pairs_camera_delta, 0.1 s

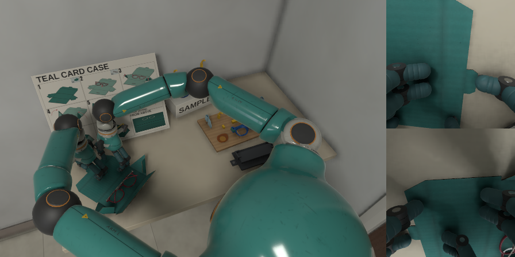R -288 120 990, -9 74 66, 86 39 -32, 62, tips 0 -39 139, 12 40 140, -12 40 141. L -351 154 971, 5 68 73, -86 -34 38, 45, tips 0 34 131, 12 -28 131, -12 -28 131. Base. Camera 852, 3 -65 -76

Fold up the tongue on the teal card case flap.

R: position x=+1 y=+9 z=+11 rotation rx=-0.3 ry=+0.5 rz=-0.4 grip=+5 thumb thumb_x=+0 thumb_y=-6 thumb_z=+2 index index_x=+0 index_y=-1 index_z=+3 middle middle_x=+0 middle_y=+0 middle_z=+0 | L: position x=+2 y=+1 z=-1 rotation rx=-0.5 ry=+0.2 rz=-0.1 grip=-15 thumb thumb_x=+0 thumb_y=-8 thumb_z=-1 index index_x=+0 index_y=+0 index_z=+0 middle middle_x=+0 middle_y=+0 middle_z=+0 | base forward=+0 left=+0 turn_left=+0.0
